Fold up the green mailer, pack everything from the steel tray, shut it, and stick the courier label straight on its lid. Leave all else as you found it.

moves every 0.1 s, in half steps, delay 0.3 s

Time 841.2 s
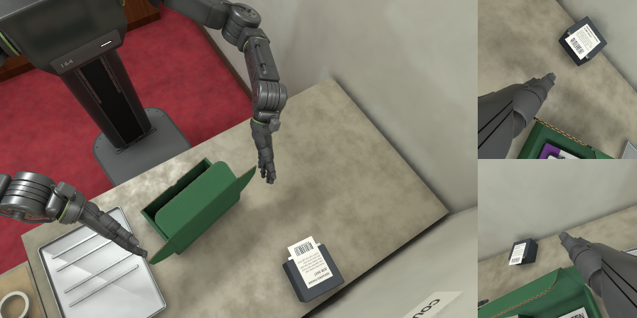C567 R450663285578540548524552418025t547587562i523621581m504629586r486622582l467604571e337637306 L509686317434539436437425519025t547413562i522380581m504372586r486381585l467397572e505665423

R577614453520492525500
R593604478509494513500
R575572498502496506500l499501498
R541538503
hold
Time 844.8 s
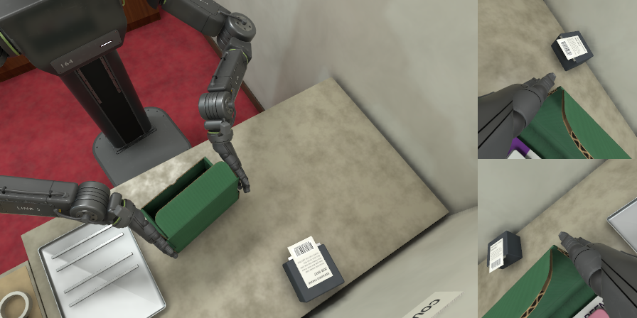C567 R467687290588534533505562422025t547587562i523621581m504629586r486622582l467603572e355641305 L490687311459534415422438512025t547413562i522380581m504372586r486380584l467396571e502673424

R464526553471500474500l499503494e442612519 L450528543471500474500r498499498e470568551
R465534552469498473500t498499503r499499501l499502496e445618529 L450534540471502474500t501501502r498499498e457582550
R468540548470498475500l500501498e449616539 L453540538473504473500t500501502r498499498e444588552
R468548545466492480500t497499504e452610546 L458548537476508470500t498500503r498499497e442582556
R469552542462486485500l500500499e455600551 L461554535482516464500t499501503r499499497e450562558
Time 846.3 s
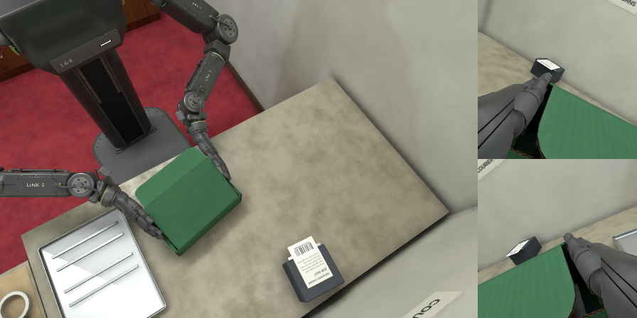C567 R449710307589536528530501405023t541589563i523621581m504629586r485622582l466603572e330682321 L475710331464536414408500538022t542410561i522380581m504372586r485379582l467397572e491694449

R443358503522502514500t503501497l500501498 L522376565512498528500t504500498
R461364518499488533500t502502496 L532392558527510507500t503499497
R489390525473476549500 L542432539542526483500
R510418532456466559500l500501499 L550472518549536462500
R527442535445460561500l500501499 L553504502552542448500
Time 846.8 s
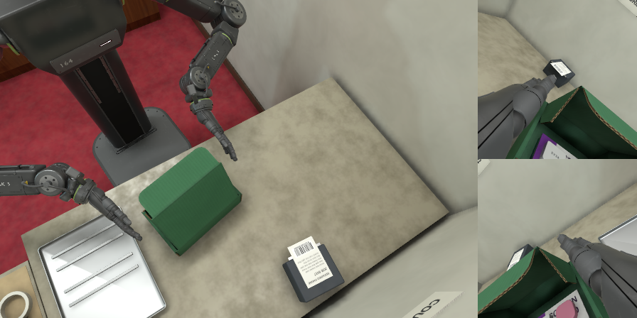C567 R439686304590530530523525406026t546587564i523621581m504629586r485621582l466603571e320663316 L481689341462529412409474532025t546413564i522380581m504372586r485379582l467397572e501680457

R536456536441458562500t501500500 L553522492550544442500
R538462537439458558500l500501498 L551530488549546441500
R539466538439458558500e604430470 L547532486549546441500
R539468538437460557500t499501500e611422480 L545534488549546441500e512472437
R541470540439460558500l500501499e615406489 L541532488547542445500
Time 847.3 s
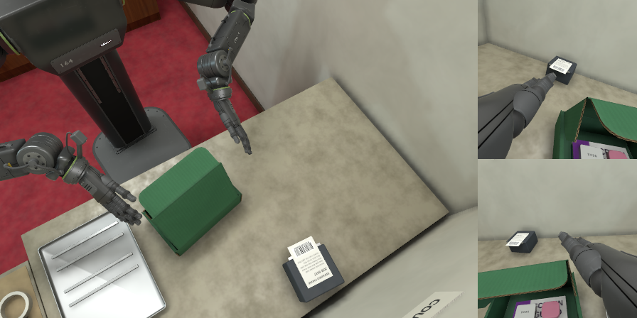C567 R443674311559575530541504409025t548587563i523621581m504629586r485621582l467604571e332648308 L492690343458570442414490550025t546413563i522380581m504372586r485379582l467397572e508664454

R541472540439460556500e619388506 L529522492533530460500
R539474538442462553500t499501500e613374520 L515512497518516477500
R527480527458472537500l499501499e579404522
R512488514478486521500 L500498503
Rt501500500
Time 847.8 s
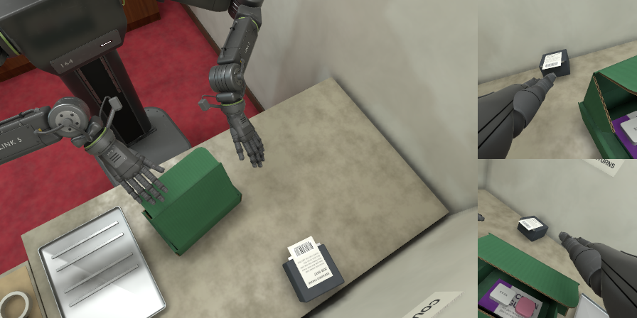C567 R450669318517599502568490427025t547587563i523621581m504629586r485621582l467604571e356627306 L501697341475594475429500570025t546413563i522380581m504372586r485379582l467397572e510660444

Rt501500500
hold
Rt499500500
R498498504t501500500
Rt500500501i500500501
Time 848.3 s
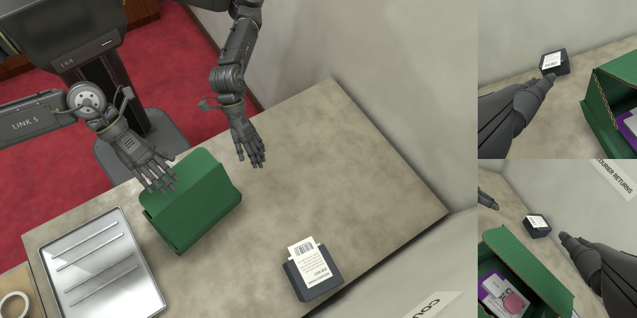C567 R452668319508599493573490433025t547587562i523621581m504629586r485621582l466605570e361621308 L501697341476594476429500570025t546413563i522380581m504372586r485379582l467397572e510659443

Rt509493504i499496505m500498502
Rt518473517i498490510m500489509r501496505l501499501
Rt511448532i496477519m500479515r502487512l504494507
Rt484428538i496477517m500469516r503481515l506492509
Rt451426526m500474510r504474515l508487512
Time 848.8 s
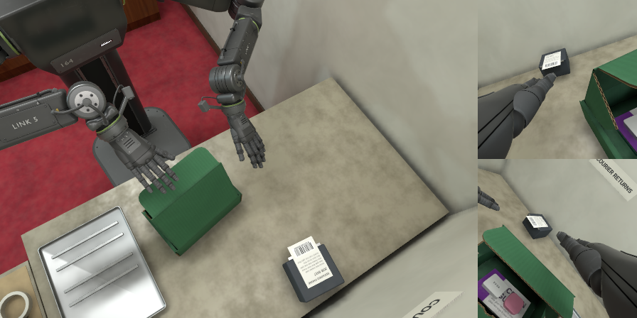C567 R452668319508599493573490433029t555580567i522617586m504626589r485621583l466604570e361621308 L501697341476594476429500570025t546413563i522380581m504372586r485379582l467397572e510660443

Rt457450512i499487506m500482505l506491508
Rt470473499r501488505
Rm500496501l502496503
Rt494495498
Ri500503499 Lt509507504i499504505m500502502r500500501
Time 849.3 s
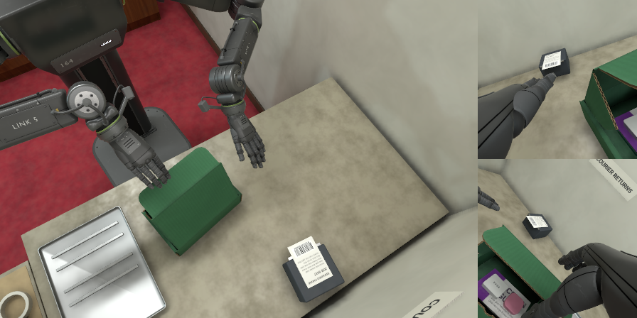C567 R452668319508599493573490433081t519494605i518588605m504591605r489592602l475591584e361621308 L501697341476594476429500570025t546413563i522380581m504372586r485379582l467397572e510660443

Rt498499500 Lt519528517i498512513m499510509r501504505l500501501
Lt512553532i497520518m499524516r502513512l502502503
Lt484572537i496526517m499528515r503520515l506507508
Lt452574526i497519511m500525510r503520513l509514513
Lt457550511i498512505m500515504r502514507l507511509
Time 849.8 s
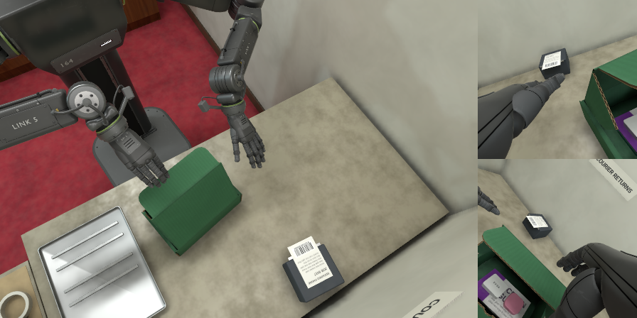C567 R452668319508599493573490433081t513489603i518588605m504590606r489590602l476588585e361621308 L501697341476594476429500570037t563436578i520390592m503382595r486383587l467398573e510660443

Lt470527500i500505503m500510502r501513505l503506505
Li500502501l501503502
Lt494504498
R518512494503504505500e523492505 L487512489t497502499
R555534481512510514500e568490516 L471538466l501500500
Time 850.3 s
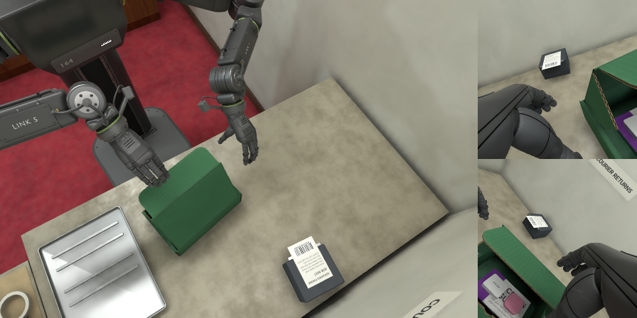C567 R452668319508599493573490433081t513489603i518588605m504590606r489590602l476588585e361621308 L501697341476594476429500570081t516509604i518410604m503410605r489408601l475411585e510660443

R581562472518514519500e598508521 L458564451
R584586470519516520500e603534520 L455584446500502500500
R553598489511512509500e571550511 L464580459
R506596518495506496500e530542501 L474562477
R472582540482502481500e496540491 L485538493
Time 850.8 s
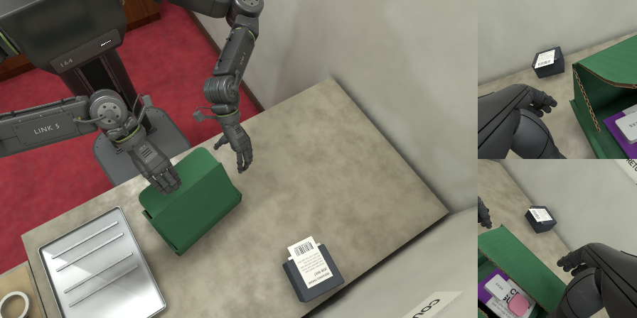C567 R462676315498600502569502428081t513489603i518588605m504590606r489590602l476588585e374621311 L496705335476594476429500570081t513511603i518411604m503411606r489410602l476412585e508665436

R461564542474500477500e487534489
R468552535474500474500e491534491
R476548525474500477500e502530496
R484542516477500477500e511520502
R495536503479500481500m499499500e514514502
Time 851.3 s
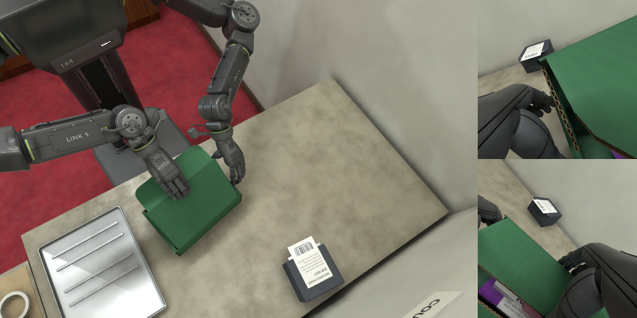C567 R461693320507599491566488426081t513489603i518589604m504590605r489590602l476588585e376629310 L492714332476594476429500571081t513510603i518411604m503411606r489410602l476412586e506669433

R504528495483500483500e519514506
R507524490484500484500 Lt500499500
R509522489485500486500m500498500
R510522486487500489500t501503501
R511520485490500493500t501504501 Lt499499500
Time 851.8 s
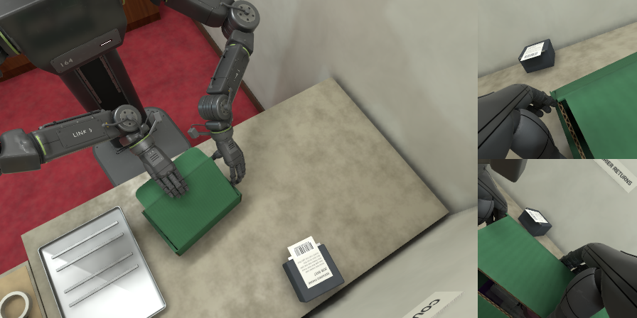C567 R461700321522595476563467430081t512487602i518590604m503591605r489590602l476588585e379633310 L493714332475594476430500571081t513511603i518410604m503411606r489410602l476412586e506669433

R513520481t501505502
R518520477501500502500t500506502m501497501 Lt499498500i500501500
R522520472509500509500i500498501
R525522470515502514500t500508503 Lt500497501
R526522467521502519500m500496501 Lt500496501
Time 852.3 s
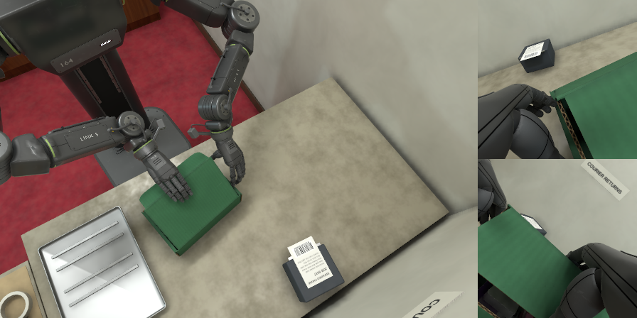C567 R463703318527591470561459432081t513486602i518591604m503591605r489590602l476588585e380638311 L492714332475594476430500571081t513510603i518411604m503411606r489410602l476412586e506669433

R522520472524500520500t500512503i500493502m500492501r501496500l500498501 Lt500495502
R514514482525500521500t500509503i500494502m500495501r501498500l500496502 Lt500495501
R504508495521500519500t500508502i500493502m500495501r500498501l500496502 Lt500496501
R495508503516500516500r500497501
R490512507513500511500 Lt500497500
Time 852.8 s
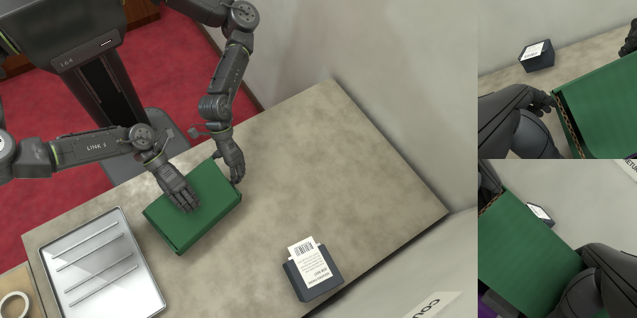C567 R468707313517597481565475428081t513490603i518591604m504591604r490590602l476586587e382637311 L493714332475594476430500571081t513510603i518411604m503411606r489410602l476412586e506669433

R489520508i500494502r500498500
R489524508
R489524508500500500500 Lt500496501
R490520507499500498500
R493514505t499504501m500495501r500498501
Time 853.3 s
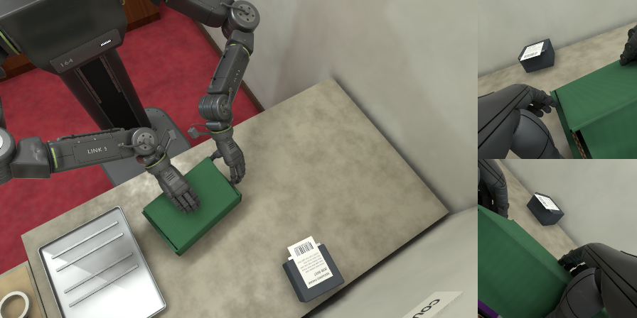C567 R467709314511599488566484427081t513492604i518590604m504591605r490589602l476584588e382637311 L492714332475594476430499571081t513509603i518411604m503411606r489410602l476412586e506669433

R495510503500500500500
hold
Rt500510502i500491503m500492501r500499500l500497502
Rt500511502i500490503
Rt500512502m500491501
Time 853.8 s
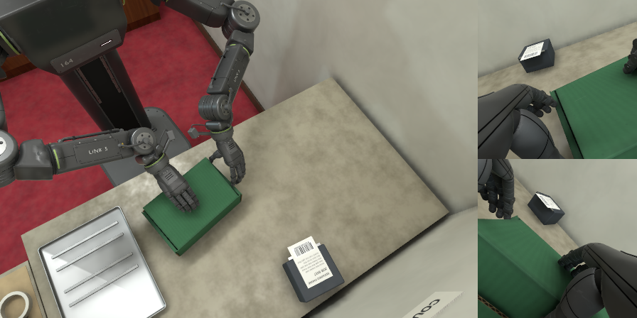C567 R466711315513598486566481427081t513493604i518590604m504591604r490589602l476584588e382639311 L493714332475594476430499571081t513509603i518411604m503411606r489410602l476412586e506669433

Rt500513502i500489503
Rt500513502m500491501r500498500
Rt500514502i500488503m500490501
hold
Rr500498501
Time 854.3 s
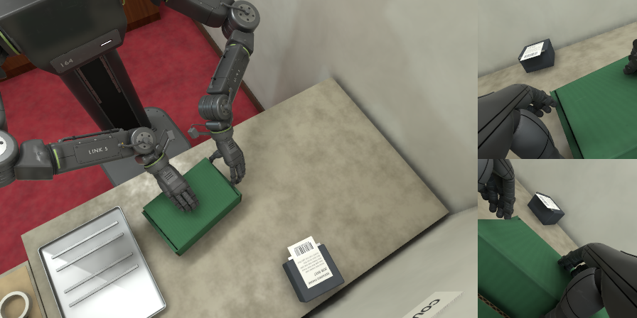C567 R466711315513598486566481427080t513497605i518589604m504591604r490588602l476581589e382639311 L493714332475594476430499571081t513509603i518411604m503411606r489410602l476412586e506669433

hold
R497504500
hold
hold
hold
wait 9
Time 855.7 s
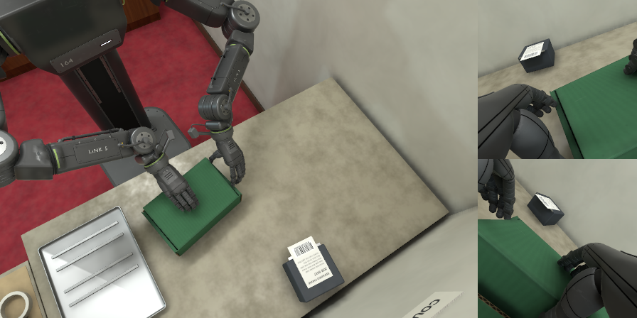C567 R466711315513598485566480427077t513499606i518589604m504590604r490587603l476581590e382639311 L493714332475594476430499571081t513509603i518411604m503411606r489410602l476412586e506669433

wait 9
Lt499496501
hold
hold
hold
Lt500497501
hold
hold
Lt499497500
hold
hold
Lt500497501
Lt500497501
hold
hold
hold
hold
hold
R481494511507502507500r500499500
R465488523510502510500t500507501i500490502m500492501l500501500 L501496502t500490503i500506502m500503500r500504500l500502501
R461496528515500514500t500499500i500494502m500494501l500503499 L514466512t500485502i500513501m500508499r500509500l500506503
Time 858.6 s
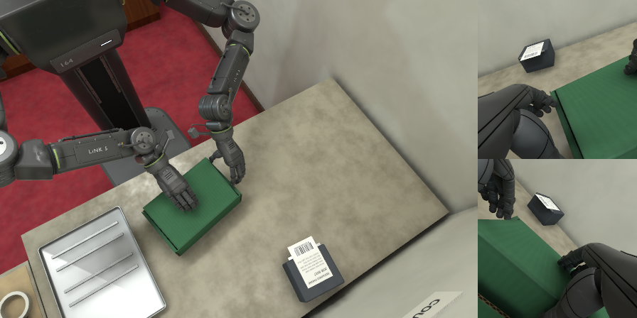C567 R466711315513598485566480427077t513500606i518588604m504590604r490587603l476581590e382639311 L493714332475594476430499571081t513509603i518411604m503411606r489410602l476412586e506669433

R469512522516500516500t500491498i500499500m500498500l500504498 L531436530500500497500t500483502i500516501m500511500r500513500l500509504
R482522516514500512500t500488498i500501500l500504498 L554428548501504492500t500489500m500512500r500513500
R488526511m500499501e507506503 L574444563505508487500t500492499i500510500m500512500r500513500l500507503
R493522507 L586468569509512481500t500492499i500512500m500512500r500513500l500510502
R495516503i499500500m500497501 L593484572511514480500m500512500r500512500l501512502
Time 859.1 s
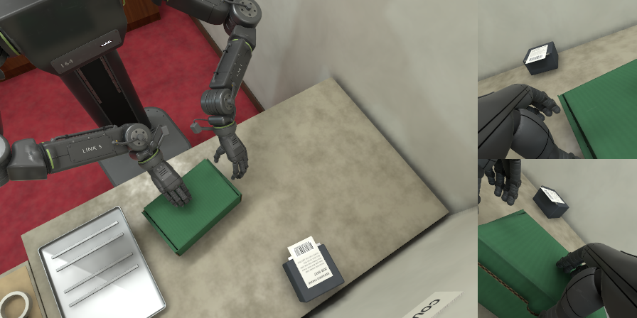C567 R460712319506600493567491426077t513497605i518585606m504587604r490586603l476584588e379638310 L497706336476594476430500571056t513493605i518427605m503422605r489423602l476420589e508665437

L594492573512514479500i500505500m500510500r500505500
R497506500m500494501 L597494574512516479500t500497500i500503500m500505500r500504500l500506500
L597494574513516476500t500497500m500503500l500505500
Rm500493501 L595496575513516476500t500497500i500501500
L594496573513514476500t500494499i500504499m500503499
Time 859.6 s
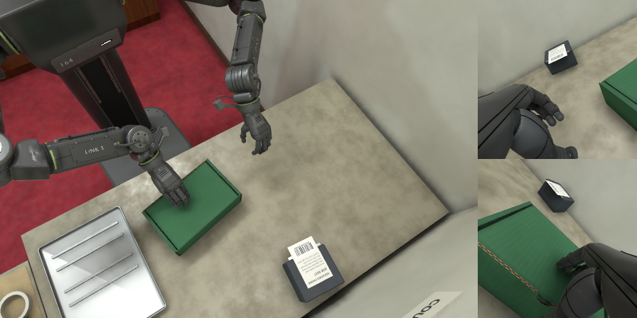C567 R459715320505600494567492426081t513493604i517586605m503589605r490586603l476585587e380639310 L517702351488598485437504578035t513485604i518438605m503438605r489437602l477434592e510657452

Rm500492501 L589496569512514479500t500499500i500499500m500501500
L562496549t500496500i500502500m500501500
Rm500491501 L531498527504506492500t500501501i500498501m500499501
Ri501500500 Li500499500
Rm500491502
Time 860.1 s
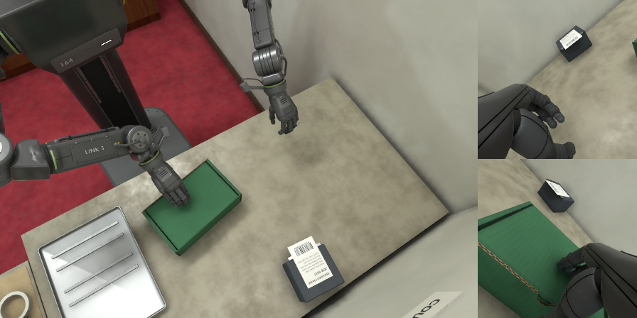C567 R460715320505600494567492426081t513493604i517586605m503588605r490586603l476585587e380639310 L537702366502600494447506585028t513481604i518440605m503440605r489439602l477437592e510652462

hold
hold
L497498500
hold
Rm500491501 L496496498
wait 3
R496470501
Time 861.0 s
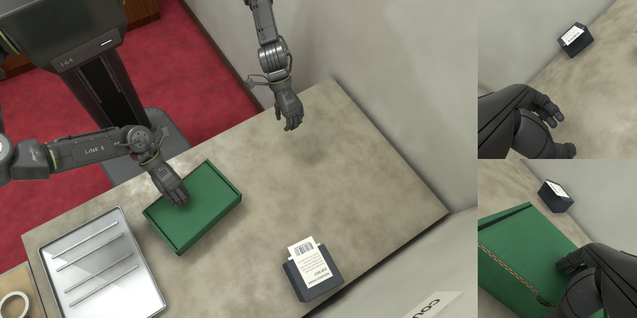C567 R460714320505600494567492426080t513493604i518585606m503586605r490586603l476585587e380639310 L538702367503600494448507585030t513482605i518439605m503439606r489439602l477437592e510652463

R496436501
R497404500m500497500e484442499
R498400501m500505499e484438502 Le500498497
R498426501m500507499
hold
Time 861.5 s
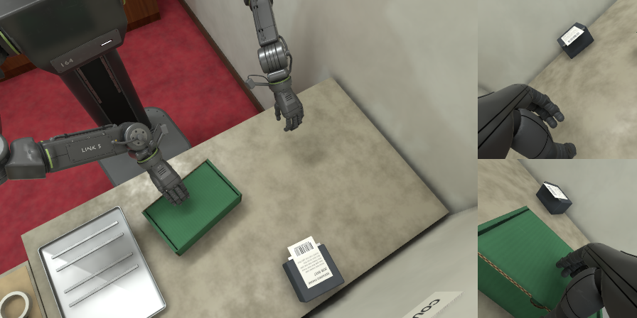C567 R459707320505600495567493426076t513493604i518585606m503578606r490586603l476585587e378634310 L538702366503600494448506585030t513482605i518439605m503439606r489439602l477437592e510652463

hold
hold
Rm500501500
hold
hold
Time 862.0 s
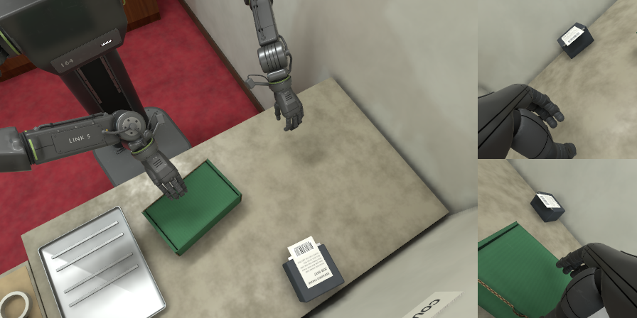C567 R459698320505600495567493426080t513493604i518585606m503585605r490586603l476585587e377628310 L538702366503600494448506585030t513482605i518439605m503439606r489439602l477437592e510652463

hold
R496500498
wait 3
R497498500
hold
hold
B501502496
B504510483
B510520464
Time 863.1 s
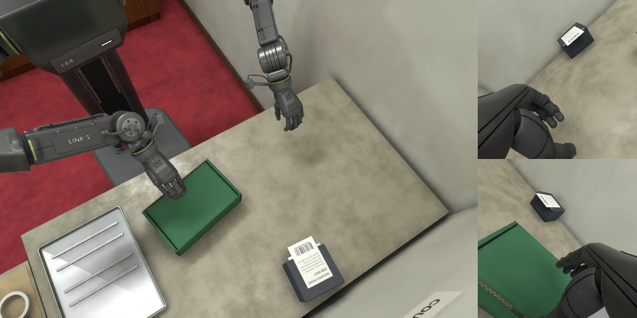C567 R459698320505600495567493426080t513493604i518585606m503586605r490586603l476585587e376628310 L538702367503600494448507585030t513482605i518439605m503439606r489439602l477437592e510652463

B515529447
B518535437
B519538433
B519536434
B516531442
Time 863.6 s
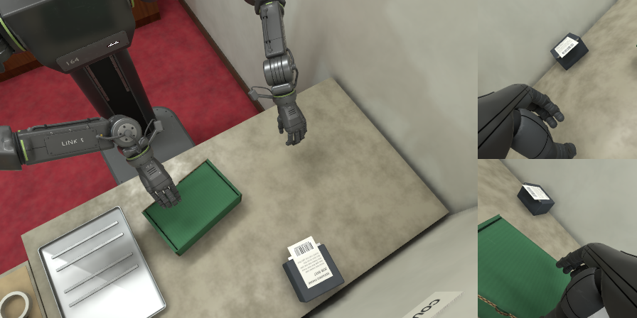C567 R456698312504600494556493418080t513493604i518585606m503586605r490586603l476585587e372628314 L540702348503600494460506591030t513482605i518439605m503439606r489439602l477437592e525652447

B512523457
B506514475
hold
hold
hold
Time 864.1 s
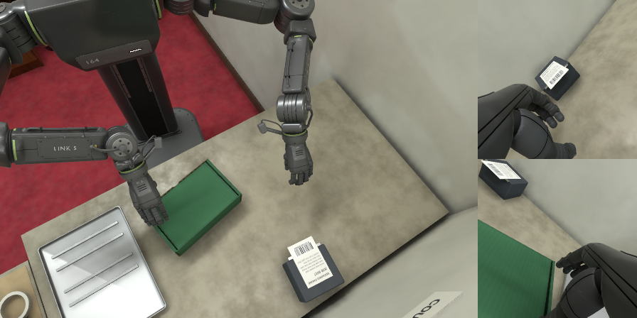C567 R450698303503600494540493409080t513493604i518585606m503586605r490586603l476585587e368628320 L540702323501600494477506597030t513482605i518439605m503439606r489439602l477437592e542652424

hold
hold
hold
hold
hold
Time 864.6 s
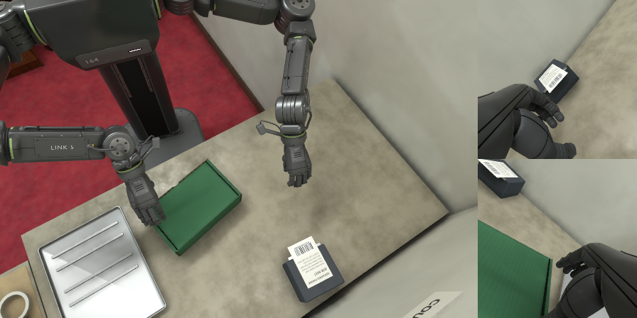C567 R450698303503600494540493409080t513493604i518585606m503586605r490586603l476585587e368628320 L539702323501600494477506597030t513482605i518439605m503439606r489439602l477437592e542652424

hold
hold
hold
L498498487487496495500
L496496473473494490500
L493494463461492486500
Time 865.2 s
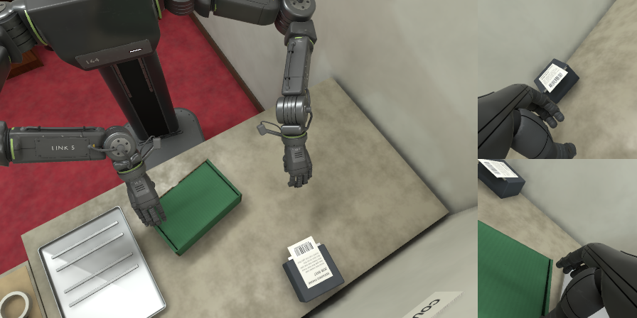C567 R450698303503600494540493409080t513493604i518585606m503586605r490586603l476585587e368628320 L539702323501600494477507597030t513482605i518439605m503439606r489439602l477437592e542652424

L494494460458492486500
L494494460458490486500
L493494459458490486500
L493494459457490484500
L493496459455492485500
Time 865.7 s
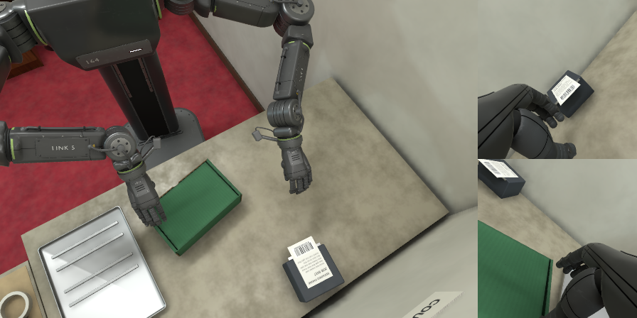C567 R450698303503600494540493409080t513493604i518585606m503586605r490586603l476585587e368628320 L539701316511595471473531591030t513482605i518439605m503439606r489439602l477437592e541656424

L494496457455492485500
L494498457457492484500
L498500455457490484500e468572472
L500506451457490484500
L508524443457492484500
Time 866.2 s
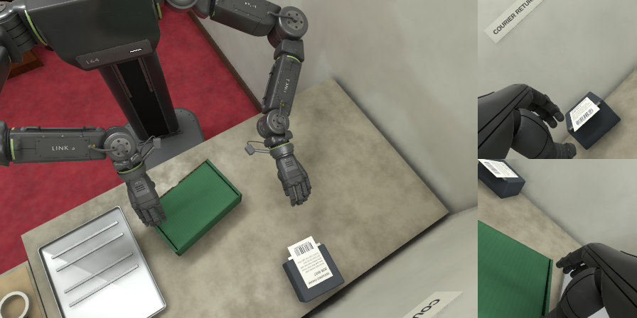C567 R450698303503600494540493409080t513493604i518585606m503586605r490586603l476585587e368628320 L539700305522580444472560575030t513482605i518439605m503439606r489439602l477437592e538667421

L515540438460494485500
L514540454472498488500
L507526475
hold
hold
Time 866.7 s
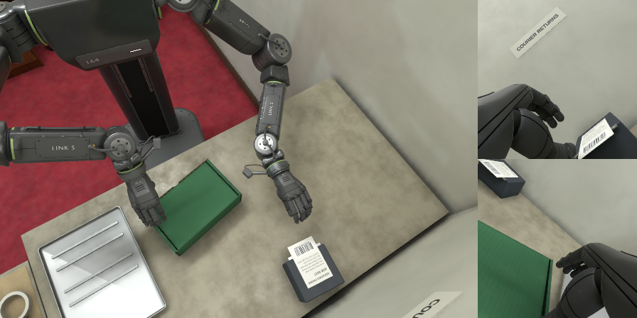C567 R450698303503600494540493409080t513493604i518585606m503586605r490586603l476585587e368628320 L541704293532558425476582553030t513482605i518439605m503439606r489439602l477437592e527684412

hold
hold
R491500491501488502500t500506500i500497500m500495500r500496500l501496502 L508522480489498495500e474518470
R483502483501474502500t500512500i500491500m500489500r500490500l501491504 L517544461481498491500
R476502473504464502500t500512500m500488500r500489500l501490504 L518552450481500491500
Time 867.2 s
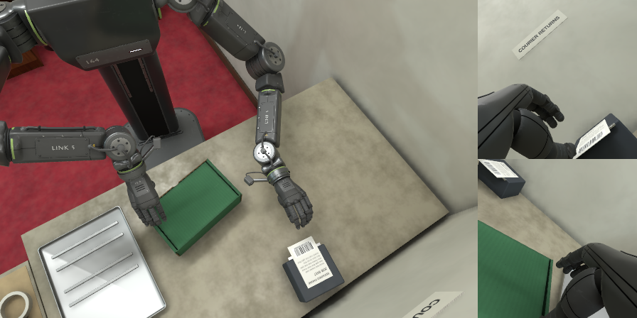C567 R450698304503600494540493409080t513493604i518585606m503586605r490586603l476585587e368628320 L542705292533556424477583551030t513482605i518439605m503439606r489439602l477437592e525686412

R475504471504460502500t500511500i500494499m500488500r500489500l500489503 L514542451
R475502471504460502500t500505500i500493499m500489500r500489500l500490501 L513528459
R476502473504460502500t500506500i500490500m500495500r500495500l500495500 L514518465t500496500i500502500m500504500r500503500l500503500
R476502473504460502500t500505500m500496500r500495500l500497500 L509510479t500494500i500505500m500506500r500505500l500505500
R476504473504460502500i500496500e479488505 L505504489m500506499
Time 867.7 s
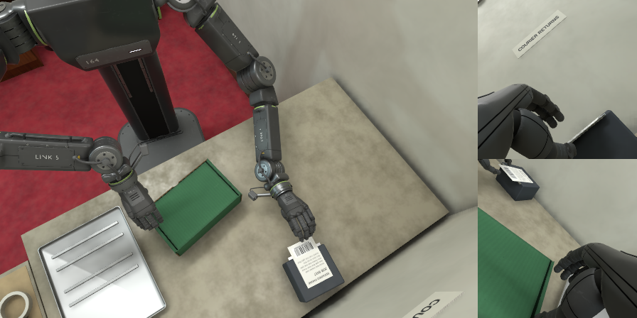C567 R446698299502600497561496420052t513508605i518574606m503570605r490572603l477570592e360628320 L545714283535547419481588543030t513482605i518439605m503439606r489439602l477437592e517689399

R476504473502460503500t500503500m500497500e488488504 Lt500495499i500505500m500506499r500505500l500505500
R479502473502464503500t500509499i500496499m500497499 Lt500495500i500505500m500506500r500505500l500505500
R484500482501474502500t500501500i500499500m500500499 L498496501i500505500r500505500l500505500
Rm500501500 Lt500496500i500505500m500505500r500505500l500505500
Lt499495500i500505500m500506500r500505500l500505500
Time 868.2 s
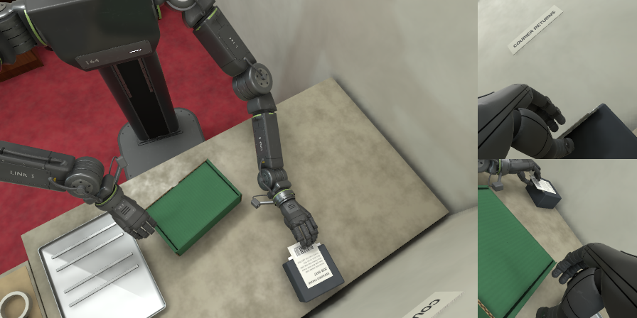C567 R441699293500600500581499441038t513514605i518565605m503565605r490567603l477567592e354626321 L547716280535547419481588543015t513474604i518446605m503448605r489446602l477444592e515688394

Ri500501500 Lt499495500i500505500m500506500r500505500l500505500
Lt500495500i500505500m500505500r500505500l500505500
Lt500495500i500505500m500504500r500505500l500505500
Lm500502499r500506500l500506500
Lt501492497i500503498m500504498r500506500l500506500
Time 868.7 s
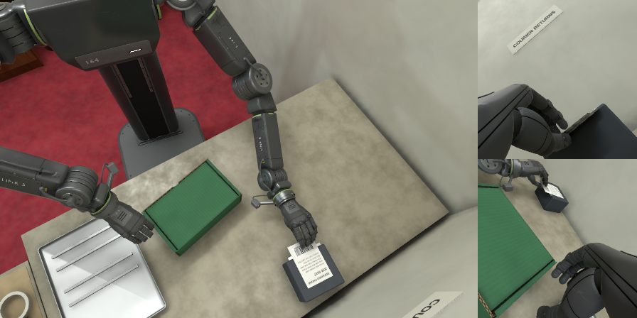C567 R440699291500600500584500446039t513514605i518566606m503566605r490567603l477567592e354626321 L547715280535547419481588543002t512469605i518453606m503455606r489453602l477452592e515688393

Lt502485494i499506497m501506497
Lt502481491i499508496m501507496r501503498
R501498504 Lr501505498
Lt502483493i500508497m500508496l501501500
Lr501504498
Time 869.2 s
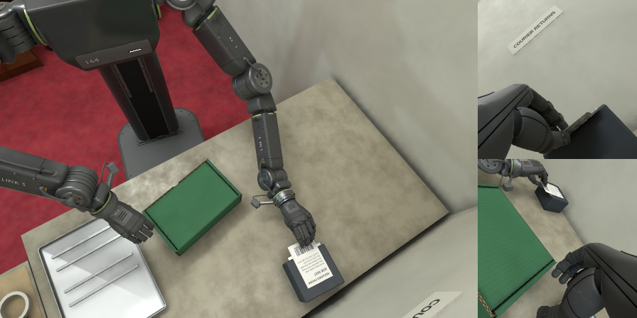C567 R440699291500600500584500446040t513514605i518566606m503566605r490567603l477567592e354626321 L547715280536547419481588543000t513466604i517456605m504455606r489457603l476459592e515687393

Lr502505498
R498500501
L498496504
L498486504
L498474504
L497462502
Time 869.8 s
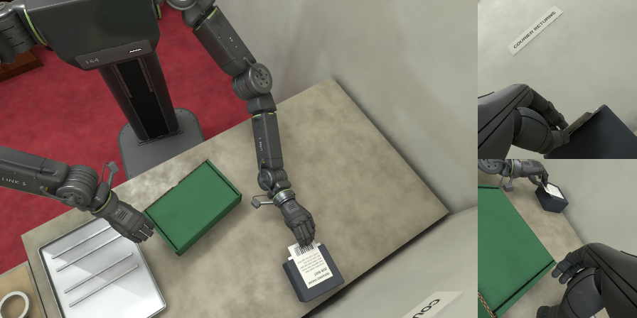C567 R441699292500600500584500446040t513514605i518566606m503566605r490567603l477567592e354626321 L547715280536547419481588543000t513466604i518456605m503456606r490458603l477460592e515687393

L497452502
L497446502
L496428505
L495400511
L472390522497498500500
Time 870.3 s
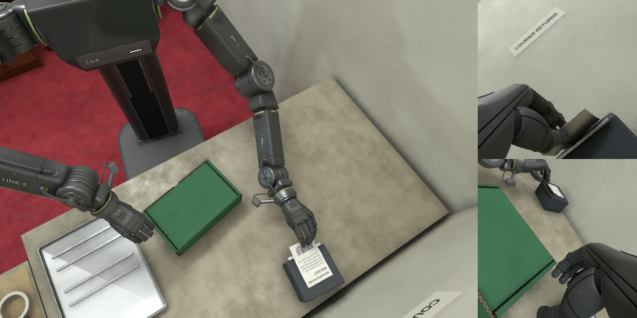C567 R441699291500600500584500446040t513514605i518566606m503566605r490567603l477567592e354626321 L547709280536547419481588543000t513464604i518456605m503457605r491462601l477460592e517687396

R500498503 L433410533499494498500e523498540
L394446544499488498500e508510536
L371478550502486499500
L365496555500484500500
L363504556500484500500
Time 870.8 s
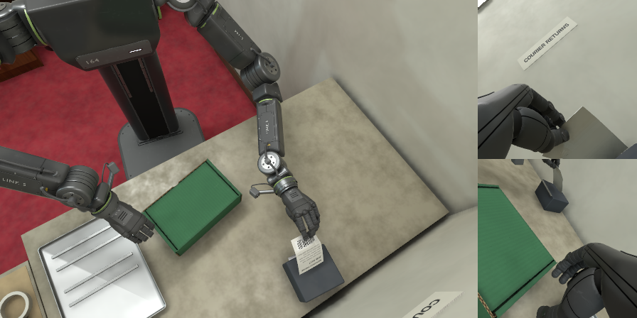C567 R441699291500600500584500446040t513514605i518566606m503566605r490567603l477567592e354626321 L541691283537547420480588542000t513464604i518456605m503457605r491462601l477460592e522687404

L363504556500484500500t500485494i499509496r499499500e453548504
L361502557500484500500e445548495
L360504555500484500500
L360502555500484500500e406568496
L362502554500484500500e373580504
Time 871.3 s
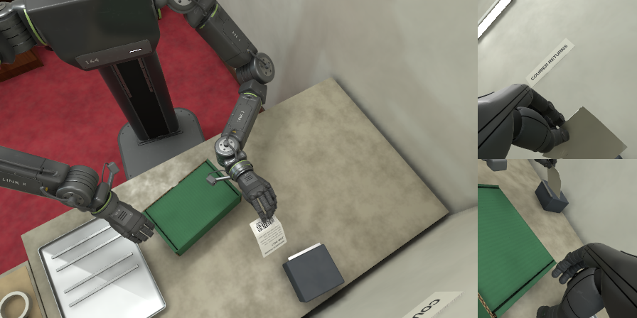C567 R441699291500600500584500446040t513514605i518566606m503566605r490567603l477567592e354626321 L513690294546547425476588540000t513464604i519456605m503457605r490462601l477460592e515695408

L363502556497484500500e344584515
L363502556497484500500e331572522
L364502557497482500500e329556526
L388500546500486500500e357534523
L430500530
